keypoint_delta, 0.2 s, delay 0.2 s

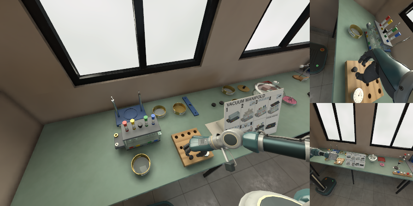R 194 609 223, -1 100 0, -97 -1 25, 32, tips 15 23 124, 24 70 125, 6 70 125, -10 40 66, -21 39 60. Base. Head -12 46. Camera 702, 0 72 69, 100 0 0

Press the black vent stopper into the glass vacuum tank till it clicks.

R500505499496501503505501500t500499500i500500500r500500500l499500500 B500500500
